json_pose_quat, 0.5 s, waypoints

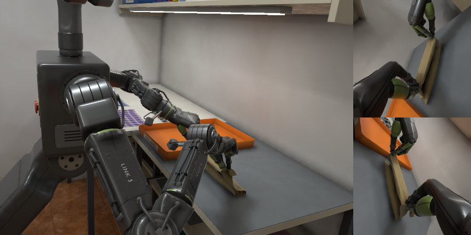R 446 -190 898, 46 0 -89, 61 72 32, 0, tips 14 40 125, 24 50 126, 4 49 126, -10 43 56, -22 42 51. L 445 5 900, 46 1 -89, -64 70 -32, 0, tips 15 -37 126, 24 -48 125, 8 -49 126, -10 -43 56, -22 -42 51. Base. Camera -67 -891 1318, 41 86 -30, 91 -41 7
{"right": {"position": [0.446, -0.190, 0.898], "rotation": [0.220, 0.362, 0.902, 0.088], "gripper": 0.000, "thumb": [0.014, 0.040, 0.125], "index": [0.024, 0.050, 0.126], "middle": [0.004, 0.049, 0.126], "ring": [-0.010, 0.043, 0.056], "little": [-0.022, 0.042, 0.051]}, "left": {"position": [0.445, 0.005, 0.900], "rotation": [0.220, -0.377, 0.895, -0.087], "gripper": 0.000, "thumb": [0.015, -0.037, 0.126], "index": [0.024, -0.048, 0.125], "middle": [0.008, -0.049, 0.126], "ring": [-0.010, -0.043, 0.056], "little": [-0.022, -0.042, 0.051]}, "base": [0.000, 0.000, 0.000]}

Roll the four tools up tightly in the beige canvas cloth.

{"right": {"position": [0.426, -0.190, 0.865], "rotation": [0.249, 0.359, 0.894, 0.098], "thumb": [0.017, 0.062, 0.117], "index": [0.021, 0.040, 0.122], "middle": [0.005, 0.040, 0.121], "little": [-0.021, 0.041, 0.051]}, "left": {"position": [0.425, 0.005, 0.867], "rotation": [0.248, -0.373, 0.889, -0.096], "thumb": [0.017, -0.062, 0.117], "index": [0.021, -0.038, 0.121], "middle": [0.005, -0.039, 0.121], "ring": [-0.011, -0.043, 0.056]}}
